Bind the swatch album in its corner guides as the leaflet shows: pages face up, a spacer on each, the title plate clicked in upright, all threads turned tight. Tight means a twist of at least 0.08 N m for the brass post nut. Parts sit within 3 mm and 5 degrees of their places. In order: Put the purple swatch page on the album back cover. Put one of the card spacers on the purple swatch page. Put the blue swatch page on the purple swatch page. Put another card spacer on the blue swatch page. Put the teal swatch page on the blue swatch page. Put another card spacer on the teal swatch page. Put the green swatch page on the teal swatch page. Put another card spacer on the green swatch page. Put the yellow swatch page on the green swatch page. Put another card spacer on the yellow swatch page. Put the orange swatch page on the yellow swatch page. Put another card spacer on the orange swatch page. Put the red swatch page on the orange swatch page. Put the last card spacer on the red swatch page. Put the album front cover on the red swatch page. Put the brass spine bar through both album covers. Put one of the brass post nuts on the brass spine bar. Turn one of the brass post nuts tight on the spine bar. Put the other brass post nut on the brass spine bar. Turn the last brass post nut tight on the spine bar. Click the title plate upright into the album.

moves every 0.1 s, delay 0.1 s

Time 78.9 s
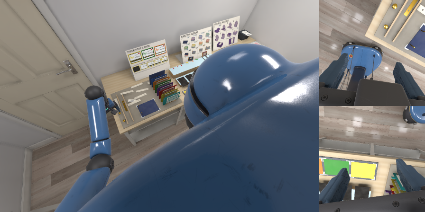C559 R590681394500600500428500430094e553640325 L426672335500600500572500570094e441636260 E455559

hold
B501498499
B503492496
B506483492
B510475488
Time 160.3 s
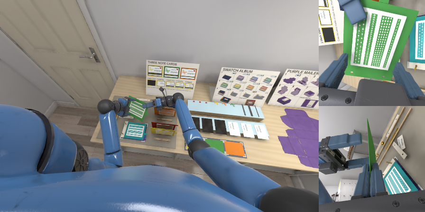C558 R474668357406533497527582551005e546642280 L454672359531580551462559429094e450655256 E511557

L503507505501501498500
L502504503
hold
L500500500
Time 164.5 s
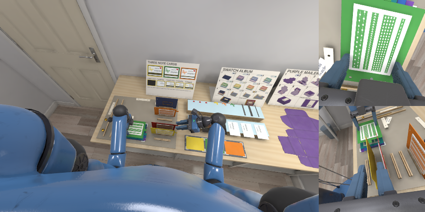C558 R529672322418556512517505598022e557655240 L447702333500600500486500401087e450655254 E511557

R505520495504498498500
R500517499
R499512500
L500500500
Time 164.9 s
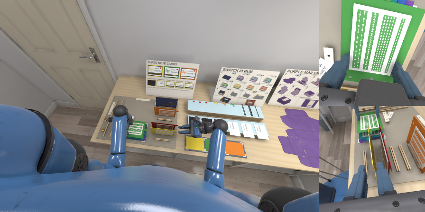C558 R532680319419557514514496599022e556655235 L447702333500600500486500401087e450655254 E511557

R500501500
hold
hold
R497501500 L500500500
R494504501 L500501500
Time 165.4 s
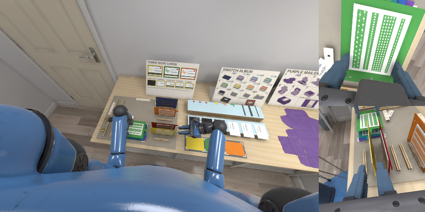C558 R532682319419558513514496599022e556655235 L447702333500600500486500401087e450655254 E511557

R490508502501500500500 L500502500
R486510503 L500503500
R484511503 L500505500
R483511503 L500508500
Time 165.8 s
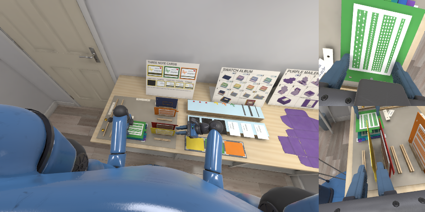C558 R527686320419557514514495599022e555655234 L447703333500600500486500401087e450655254 E511557

R483511503 L500511500
R485511502 L500513499
R489508502 L500512500
R494504501 L500510500
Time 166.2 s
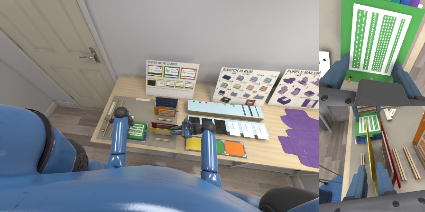C558 R520690321419557514514495599022e555655234 L447708333500600500486500401087e450655253 E511557

R498501500 L500506500
hold
R500500500
L500500500
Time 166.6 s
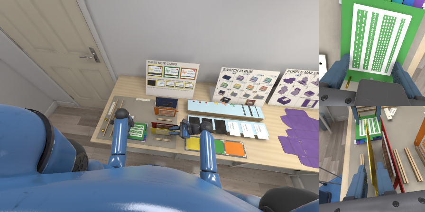C558 R518691322419557514514495599022e555655234 L447711333500600500486500401087e450655253 E511557

R500500500500500500478 L500500500500500500510
hold
R500499500
hold
L500500500
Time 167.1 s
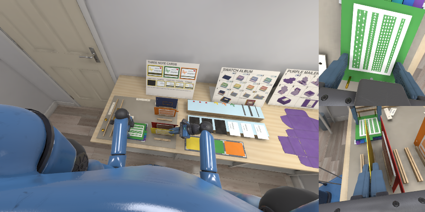C558 R518691322419558513513496599006e555655234 L447711333500600500486500401094e450655253 E511557

hold
hold
hold
R500496500 L500494500
R500491500 L500487500
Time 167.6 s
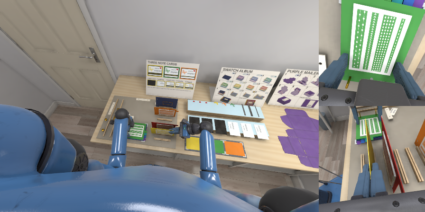C558 R518691322419558513513496599005e556655235 L447711333500600500486500401094e450655253 E511557

R500483500 L500483503
R500475500 L500481507500500500460
R500467500 L499487513500500500460
R500461500 L499495518500501500460
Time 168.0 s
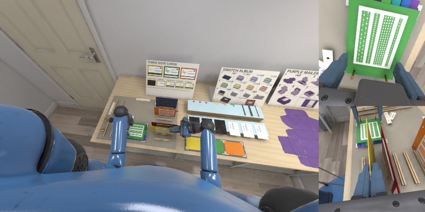C557 R518682322420558514514495599005e555655235 L447703335500600500486500401093e450655257 E511557

R500458501500500501500 L499499521500501500460
R500458501 L500500521500501500461
R500461500 L500500521500502500500
R500467500 L499500521
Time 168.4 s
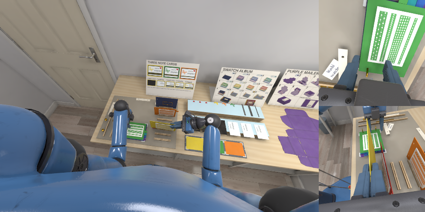C558 R519666322419557515514495599005e556655237 L447703343500600500485500401043e450655264 E511557

R500478500 L499501521500501500500
R500489500 L499502521
R500496500500501500500 L499506521501501500500
L499510520
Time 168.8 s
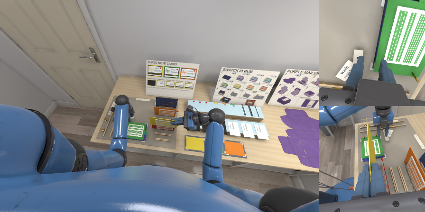C558 R519656322419557514514495599005e556655241 L447703353500600500483500401032e449654273 E511557

L500511515
L500509510
hold
hold
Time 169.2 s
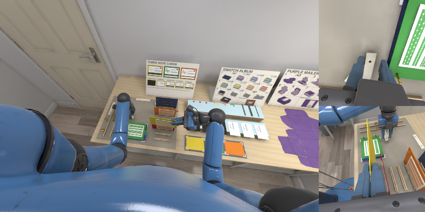C558 R519655322419557515515495599005e556655241 L447708359500600500482500402032e449652279 E511557

L500500499
hold
hold
L499500500500500499500
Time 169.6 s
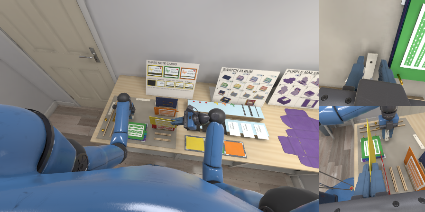C558 R519656322419557515515495599005e556655241 L447708360500600501482500402032e449652280 E511557

L497500501499500498500
L494500501499500497500
L493501501499499497500
L495504501500499497500
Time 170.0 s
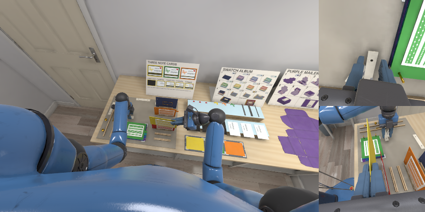C558 R519656322419557515515495599005e556655241 L445709360503600499483500402032e448652281 E511557

L497507500500500498500
L499509499
L500508500
L501506500
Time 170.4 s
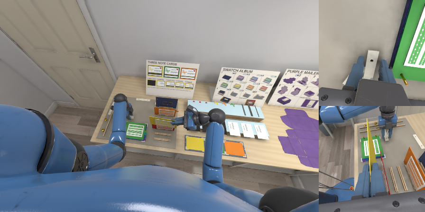C558 R519656322419557515515495599005e556655241 L444712360506600499483500401032e448652281 E511557

L501503500
L500501500
hold
L500500500500500500468
hold
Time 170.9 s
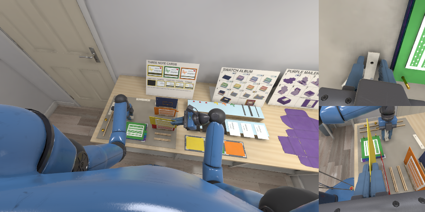C558 R519656322419557515515495599005e556655241 L444713360506600499483500401032e448652281 E511557

hold
hold
hold
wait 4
L500497500
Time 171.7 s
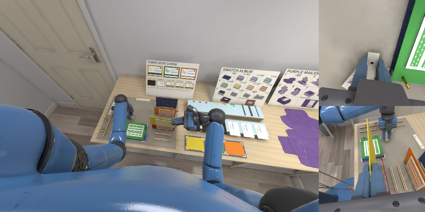C558 R519656322419557515515495599005e556655241 L444713360506600499483500401021e448652281 E511557

L499492500500499500500
L499484500500495501500
L499478499500492503500
L499477499500488504500
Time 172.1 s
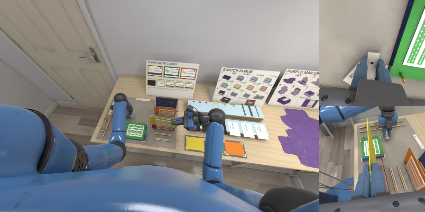C558 R519656322419557515515495599005e556655241 L444708360504600500488500401021e448652281 E511557

L499480498500484503500
L498487495500483502500
L497494494500482501500
L497498493500482500500
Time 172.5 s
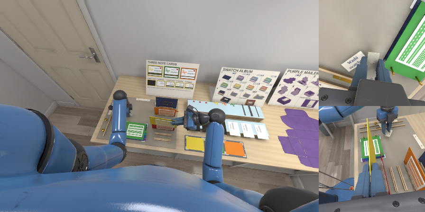C558 R519656322419557515515495599005e556655241 L443701358500600500516500401021e448652279 E511557

L497500493500482500500
L498500493500482500500
L498500493500482500500
L498500493500482500500
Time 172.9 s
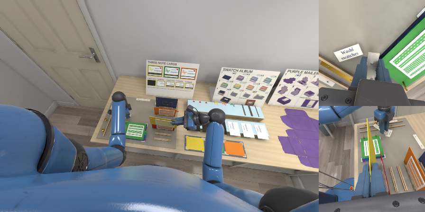C558 R519656322419557515515495599005e556655241 L441701355500600500543500410021e448653276 E511557

L498500493500482500500
L497500492500482500500
L497499492500482500500
L497499493500482500500
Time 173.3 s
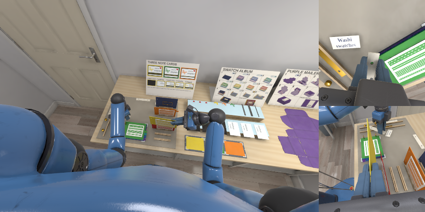C558 R519656322419557515515495599005e556655241 L440701352500600501564501423021e448654274 E511557

L498500493499482500500
L498500493499481500500
L498500493500482500500
L498500492500482500500
